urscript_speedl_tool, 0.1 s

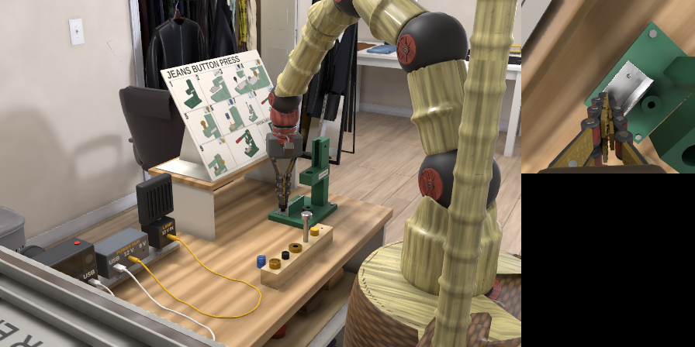R 61 602 1394, 0 100 0, 99 0 15, 0. Base. Camera 668, 0 36 93, 100 0 0

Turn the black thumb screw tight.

speedl(in_tool([0.002, 0.004, 0.003, 0.00, -0.02, -2.06]), a=5)
rq_move(255)
set_base([0.000, 0.000, 0.00])
